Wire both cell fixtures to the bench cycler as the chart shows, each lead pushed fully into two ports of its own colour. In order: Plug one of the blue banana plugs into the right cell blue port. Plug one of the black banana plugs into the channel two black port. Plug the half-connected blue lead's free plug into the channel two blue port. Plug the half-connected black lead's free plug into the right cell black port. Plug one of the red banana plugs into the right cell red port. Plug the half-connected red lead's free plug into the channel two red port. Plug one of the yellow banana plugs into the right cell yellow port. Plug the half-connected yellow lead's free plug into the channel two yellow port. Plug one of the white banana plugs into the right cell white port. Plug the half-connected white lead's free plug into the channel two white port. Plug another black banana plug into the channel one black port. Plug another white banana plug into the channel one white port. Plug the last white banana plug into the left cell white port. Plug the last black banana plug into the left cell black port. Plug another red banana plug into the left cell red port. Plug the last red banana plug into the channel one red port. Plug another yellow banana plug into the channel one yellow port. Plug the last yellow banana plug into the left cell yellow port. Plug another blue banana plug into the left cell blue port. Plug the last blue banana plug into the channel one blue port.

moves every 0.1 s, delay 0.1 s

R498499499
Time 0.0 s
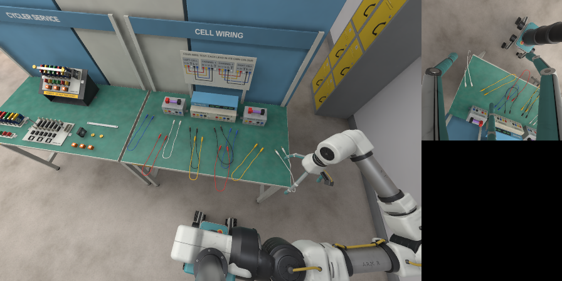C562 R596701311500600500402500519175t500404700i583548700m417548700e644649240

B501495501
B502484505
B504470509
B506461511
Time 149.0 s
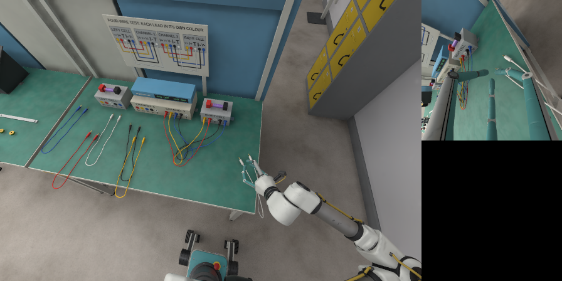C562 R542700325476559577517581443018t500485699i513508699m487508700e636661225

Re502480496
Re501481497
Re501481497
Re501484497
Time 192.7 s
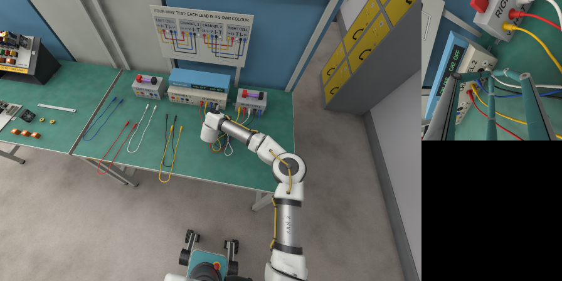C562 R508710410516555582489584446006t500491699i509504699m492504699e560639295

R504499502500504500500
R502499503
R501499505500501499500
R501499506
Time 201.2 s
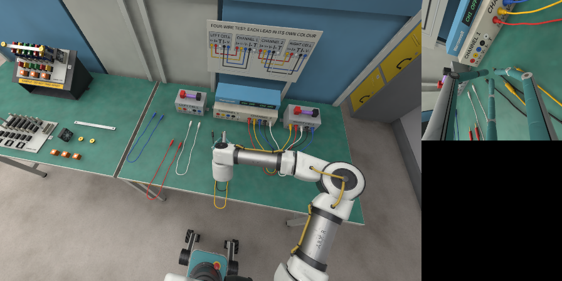C562 R514705363507559581495581441018t500485700i513507700m487507700e587624282

R499524498e499516506
hold
R499502499
hold
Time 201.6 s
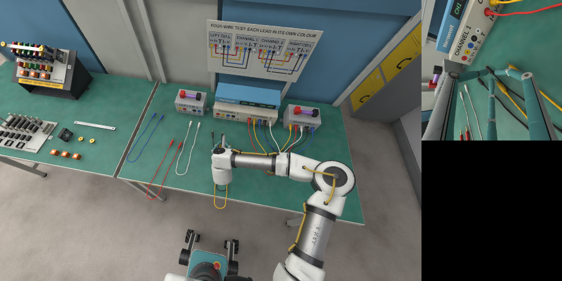C562 R514713362507559581495581442018t500485700i513507700m487507700e585629284

hold
hold
hold
R498497510500498500500
R497497520500497500500
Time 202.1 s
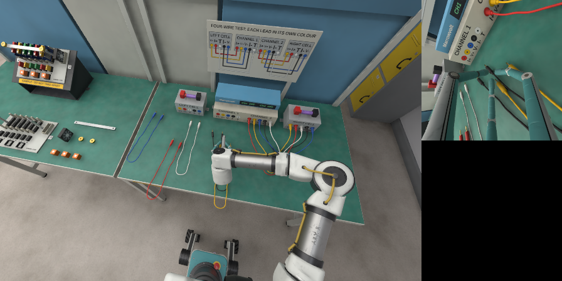C562 R514714363507559581495581442018t500485700i513507700m487507700e585629285

R497504522
R497513515500498500500e498510504
R498518507
R499515504
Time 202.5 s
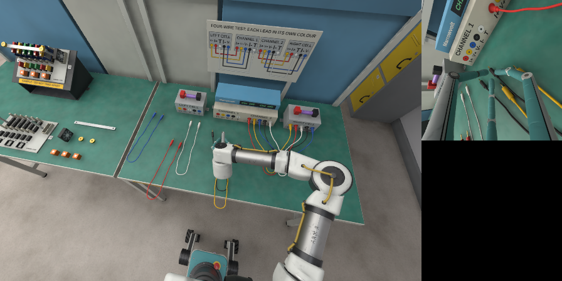C562 R513715369505559581497581441018t500485700i513507700m487507700e585631286

R499509502
hold
R499501500i500502500m500502500
Ri500503500
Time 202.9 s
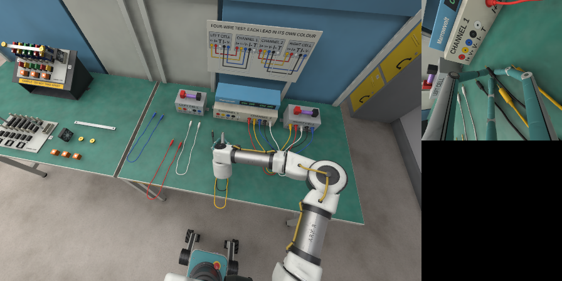C562 R513719370504559581497581441017t500485700i513506699m487506699e584633287

Rm499503500
Rt500504500i497501501m502501501
Rt500505500i496500501m504500501
Ri496500501
Rt500504499i495499499m504499499
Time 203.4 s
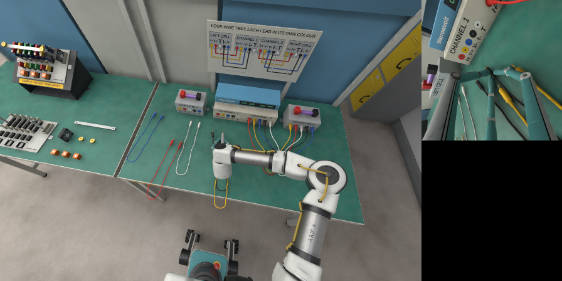C562 R512719370504559581497581441010t500489700i511504700m490504700e584634287

Rt500501500i498501500m502501500
hold
Ri498502500m501502500
hold
Ri498503499
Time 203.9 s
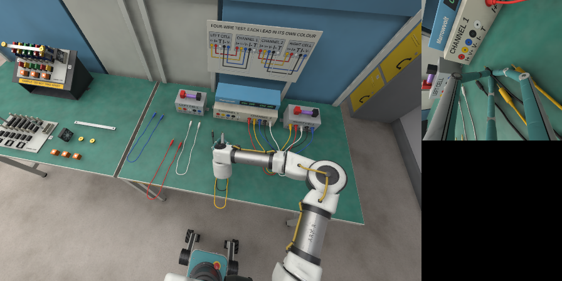C562 R513719370504559581497581441007t500490700i509504700m491504700e584634287

Rm502503500
hold
Rt500500499i498503500
R500498499
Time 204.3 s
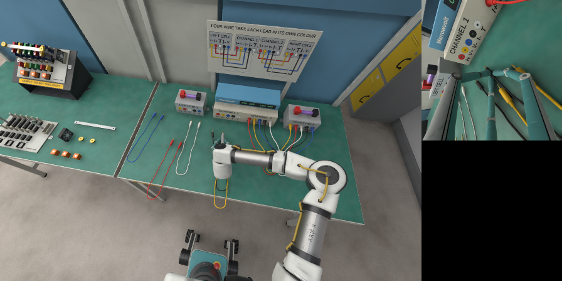C562 R513719370504559581497581441007t500490700i509504699m491504699e584634287

R500497499
R499496499m503503500
R499493499t500500501
R499489499
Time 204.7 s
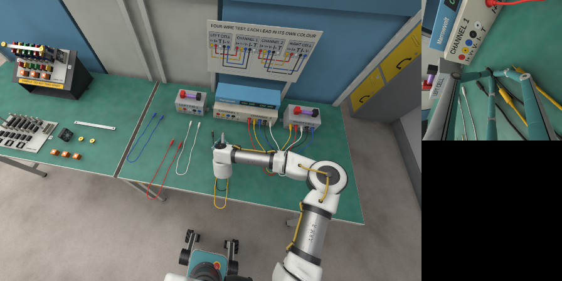C562 R513719370504559581497581441008t500490699i509506699m491506700e584633286

R499483499i498500500m502500499
R499480499i498499500m502499499e502489496
R498484499m502498499
Ri497498499
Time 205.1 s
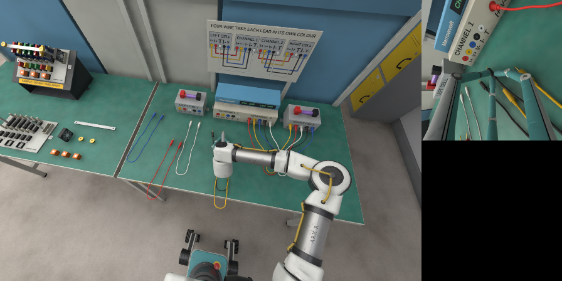C562 R513714370504559581497581441009t500490700i509507700m491507700e585631285

Rm503498499
Ri498498499
Rm503498499
Ri497498499
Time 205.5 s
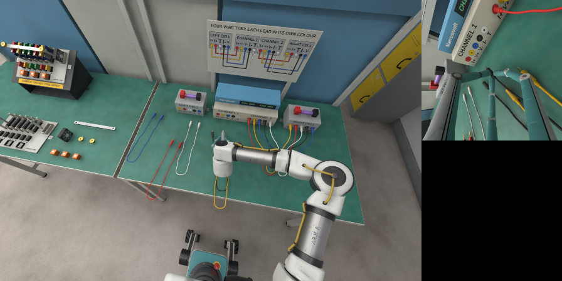C562 R513712370504559581497581441008t500490700i509506700m491506700e585629285

hold
R499498500t500502499i498499499m502499499
R500490505t500504498i495498498m504498498
R501480511t500503499
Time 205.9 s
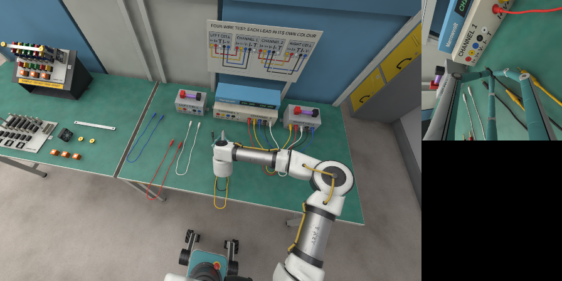C562 R513712370504559581497581441007t500491700i509505700m491505700e585629285

R507475518501502500500i496498499m504498499
R514477522502505500500e501492497
R523485525503508499500
R529492526504511499500
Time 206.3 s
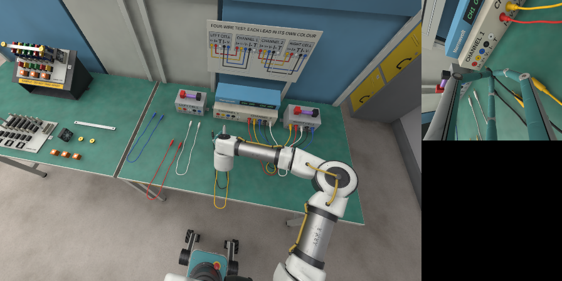C562 R515706375506558581496581442005t500492699i509504700m491504699e586627284

R526501524504509499500
R518509521m504499499
R509515517
R504516515
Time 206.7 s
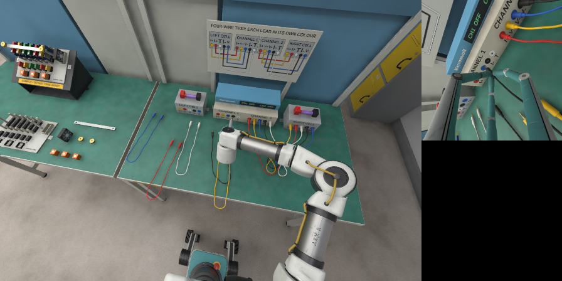C562 R524705384514555582491584446005t500492699i509504700m491504700e585628284

R501512510
R500507505
hold
hold
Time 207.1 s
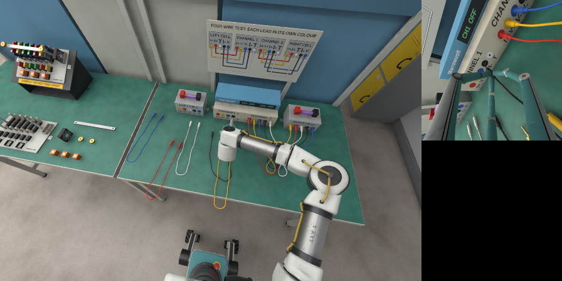C562 R525710388515555582491584446005t500492699i509504700m491504700e584632286

hold
R501499500501501500500
R502499502e498500501
R502499503
R501499505i496499499
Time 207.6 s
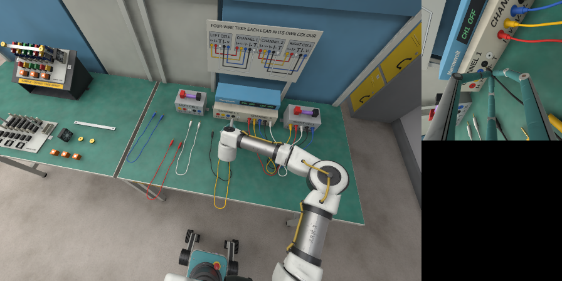C562 R526710388515554583490584447005t500492699i509504700m491504700e584632286

R501498506
R501498507
hold
R500499502
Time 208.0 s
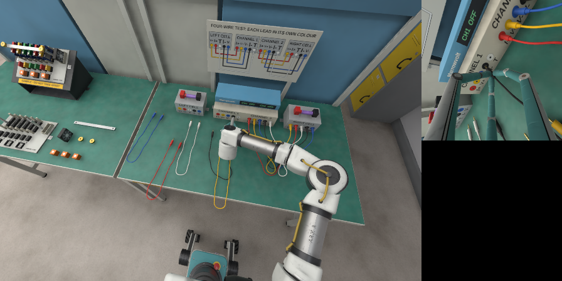C562 R527710391515554583490584447005t500493699i509504700m491504700e583632286

hold
hold
R499499500
Rt500502499i494497497m506497497
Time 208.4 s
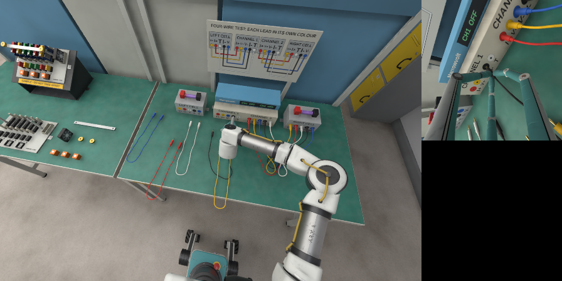C562 R527710391515554583490584447005t500493699i508505700m491505700e583632286

R500498503t500506497i489494495m511494495
R501497507t500507498i488494495m513494495
R502496509t500510497i483491493m517492493
R502496510500499500500t500513495i478488490m522488490
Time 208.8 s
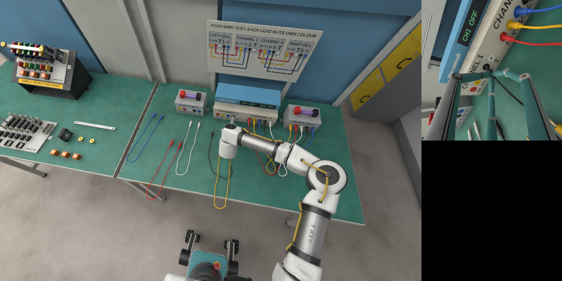C562 R527710392515554583490584447003t500495698i508504699m492504699e583632286

R502498509t500509496i482490492m518490492
R503497510
R503498511t500505498m518490492
R503498511t500506498i483489493m516490493
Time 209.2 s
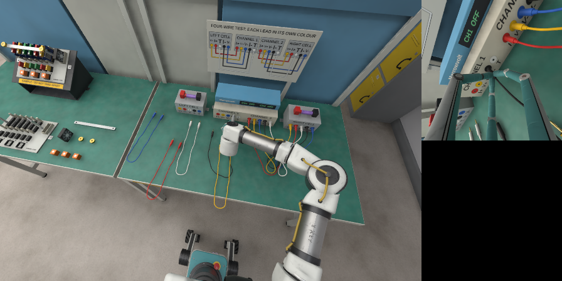C562 R527709394514555583490584446001t500498696i507505699m493505699e583633287

R502498509t500503499i488492495m512492495
Rt500501500i490493496m510493496
Rt500499501i492493497m508493497
hold
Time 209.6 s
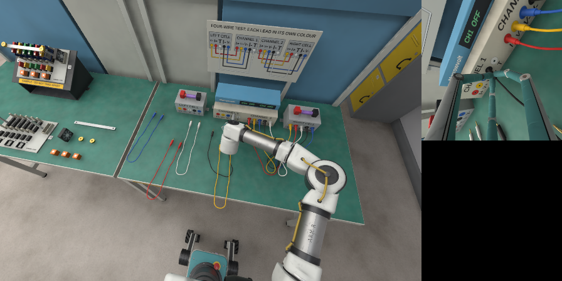C562 R528709396514555582491584446002t500498697i508507699m492507699e583633287

hold
R501499503
R500499500t500501500i492492497
R499500498
R498500496i493493497
R498500496t500502499i493495497m508495497
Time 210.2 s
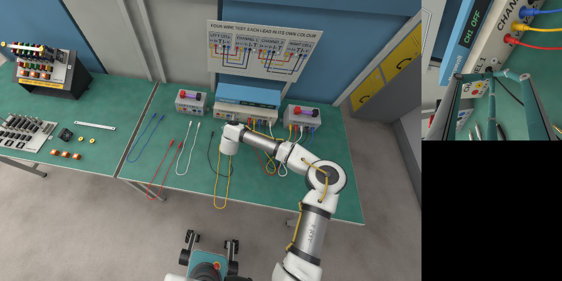C562 R528709395514555583490584446002t500497698i508505699m492505699e584633287

Rt500503498
Rt500504498i493497498m507498498
Rt500502499i492497497m508497497
Rt500502500
hold
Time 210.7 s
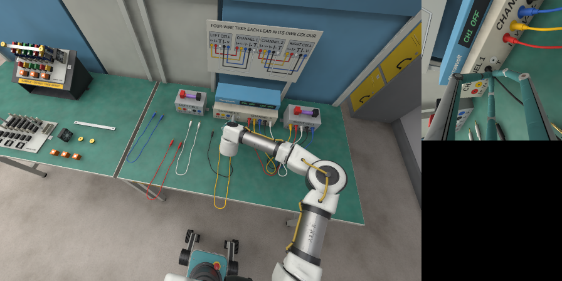C562 R528709394515554583491584447000t500496698i507503698m493503699e584633286

hold
Rm508497497
R499500499
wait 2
Rt500502499i493498498m507498498
R498499498t500497500i499501499m502501499
R498497497t500491501i504504500m496504500
R498493495t500490502i506505501m494505501e499494499
R496483490i506505501m494505501
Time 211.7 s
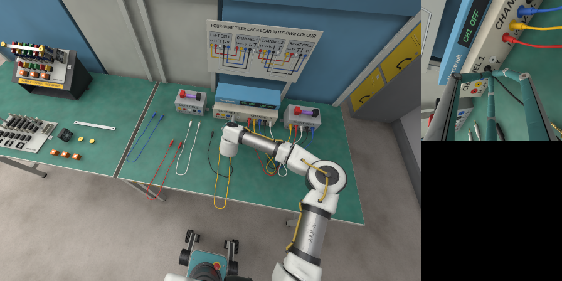C562 R527710394515554583491584447005t500491698i508503698m492503698e584633286

R492475486i503502501
R477476484499500500500m499501500
R462484487498501500500
R445492489e460497516
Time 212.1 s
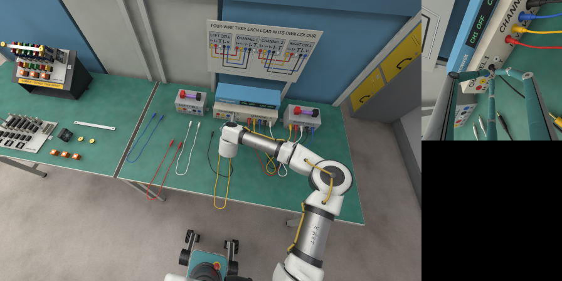C562 R526704391514554583490584447019t500485700i514508699m486508699e584628285

R438497492498502500500e452499518
R434498492498501500500
R434499492498502500500
R435500492498501500500
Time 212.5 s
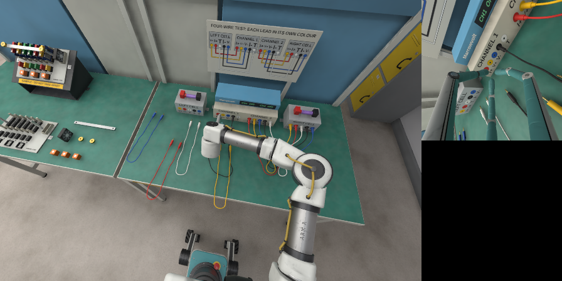C562 R506702387516556581489583445019t500485700i514508700m486508699e569627291

R437501492498501500500
R446508492
R456516493499501500500e460513506
R469527495
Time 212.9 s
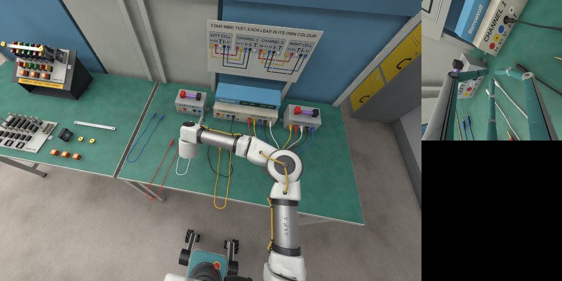C562 R485703384517558579489581443019t500485700i514508700m486508699e551630295

R480531496
R489524497
hold
R498502499
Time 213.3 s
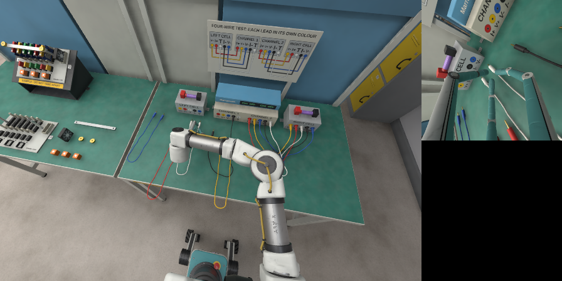C562 R477713382517559579488581442019t500485700i514508700m486508699e543636296

hold
hold
hold
hold
R503498509500499500500
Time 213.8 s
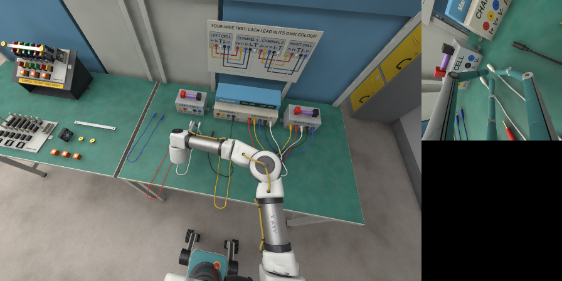C562 R477714383517559579488581442019t500485700i514508700m486508699e542637296

R506498518
R507505519
R504514513
R501517506
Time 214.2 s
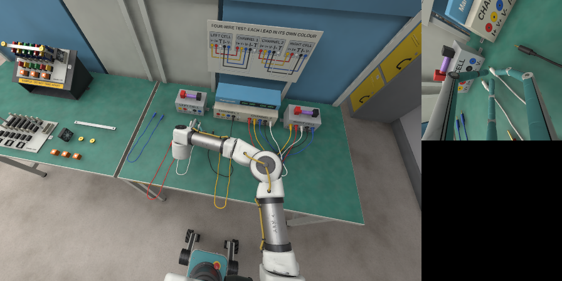C562 R479715388517559579488581442019t500485700i514508700m486508699e543638296

R500514504501499500500
R499508501
R499504500
hold
